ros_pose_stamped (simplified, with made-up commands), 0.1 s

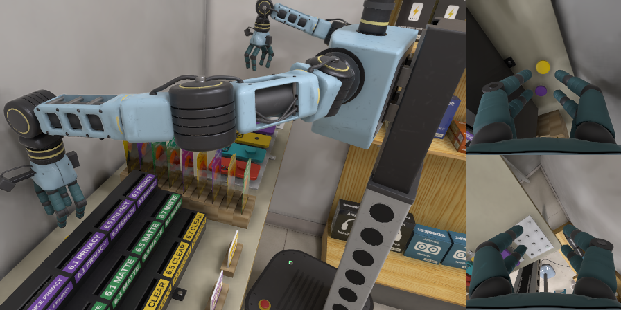R 511 -338 187, 0 0 -100, -27 -96 0, 59, tips 18 -38 131, 19 38 131, -19 38 131, -19 -37 131. L 447 589 94, -1 -1 -100, 99 -14 -1, 34, tips 19 25 131, 19 -25 131, -19 -25 131, -19 25 131. Base. Camera -91 840 568, 43 -73 -53, -84 -54 7
right_pose: {position: {x: 0.5108, y: -0.3377, z: 0.1867}, orientation: {x: 0.990, y: -0.138, z: 0.000, w: 0.001}}
right_gripper: {position: 0.0594}
right_thumb: {thumb_x: 0.0184, thumb_y: -0.0378, thumb_z: 0.1311}
right_index: {index_x: 0.0186, index_y: 0.0378, index_z: 0.1310}
right_middle: {middle_x: -0.0186, middle_y: 0.0379, middle_z: 0.1312}
right_ring: {ring_x: -0.0186, ring_y: -0.0373, ring_z: 0.1315}
left_pose: {position: {x: 0.4470, y: 0.5895, z: 0.0941}, orientation: {x: -0.756, y: -0.655, z: 0.005, w: 0.000}}
left_gripper: {position: 0.0338}
left_thumb: {thumb_x: 0.0186, thumb_y: 0.0247, thumb_z: 0.1313}
left_index: {index_x: 0.0186, index_y: -0.0253, index_z: 0.1314}
left_middle: {middle_x: -0.0186, middle_y: -0.0253, middle_z: 0.1314}
left_ring: {ring_x: -0.0186, ring_y: 0.0254, ring_z: 0.1314}
base: {forward: 0.0000, left: 0.0000, turn_left: 0.000}

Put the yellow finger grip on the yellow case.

right_pose: {position: {x: 0.5107, y: -0.3381, z: 0.1864}, orientation: {x: 0.990, y: -0.138, z: 0.000, w: 0.001}}
right_gripper: {position: 0.0599}
right_thumb: {thumb_x: 0.0184, thumb_y: -0.0380, thumb_z: 0.1311}
right_index: {index_x: 0.0186, index_y: 0.0376, index_z: 0.1310}
right_middle: {middle_x: -0.0186, middle_y: 0.0383, middle_z: 0.1312}
right_ring: {ring_x: -0.0186, ring_y: -0.0376, ring_z: 0.1315}
left_pose: {position: {x: 0.4467, y: 0.5902, z: 0.0414}, orientation: {x: -0.755, y: -0.656, z: -0.002, w: 0.000}}
left_thumb: {thumb_x: 0.0186, thumb_y: 0.0248, thumb_z: 0.1313}
left_index: {index_x: 0.0186, index_y: -0.0252, index_z: 0.1315}
left_middle: {middle_x: -0.0186, middle_y: -0.0252, middle_z: 0.1315}
left_ring: {ring_x: -0.0186, ring_y: 0.0253, ring_z: 0.1314}
base: {forward: -0.0001, left: 0.0000, turn_left: 0.000}
